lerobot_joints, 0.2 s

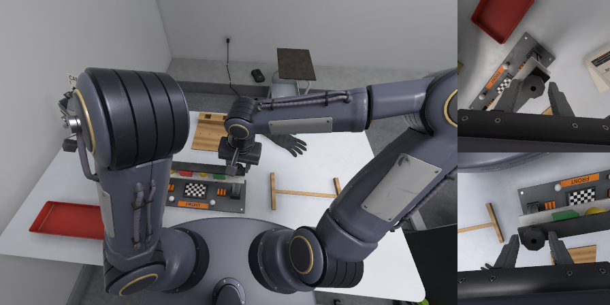R joints 2 30 54 117 -39 68 -94, 309 -29 273, 0 0 -100, 20 98 0, 45. L joints -60 43 -103 117 30 62 67, 342 320 273, 0 0 -100, 87 50 0, 45. Torso joints 540. Base. Head 0 58. Camera 41 0 789, 53 0 -85, 0 -100 0
{"right_j1.pos": 2.0, "right_j2.pos": 29.8, "right_j3.pos": 53.7, "right_j4.pos": 117.2, "right_j5.pos": -39.3, "right_j6.pos": 67.8, "right_j7.pos": -94.4, "right_grip.pos": 41, "left_j1.pos": -60.0, "left_j2.pos": 42.8, "left_j3.pos": -102.8, "left_j4.pos": 116.6, "left_j5.pos": 30.3, "left_j6.pos": 62.4, "left_j7.pos": 66.9, "left_grip.pos": 41, "t1.pos": 539.6, "forward.pos": 0.0, "left.pos": 0.0, "turn_left.pos": 0.0, "pan.pos": 0.1, "tilt.pos": 57.9}

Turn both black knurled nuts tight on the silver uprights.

{"right_j1.pos": 5.2, "right_j2.pos": 32.1, "right_j3.pos": 58.6, "right_j4.pos": 117.4, "right_j5.pos": -42.0, "right_j6.pos": 69.7, "right_j7.pos": -114.6, "right_grip.pos": 41, "left_j1.pos": -57.8, "left_j2.pos": 49.2, "left_j3.pos": -105.9, "left_j4.pos": 116.6, "left_j5.pos": 37.0, "left_j6.pos": 66.4, "left_j7.pos": 83.1, "left_grip.pos": 41, "t1.pos": 539.1, "forward.pos": 0.0, "left.pos": 0.0, "turn_left.pos": 0.0, "pan.pos": 0.1, "tilt.pos": 57.8}
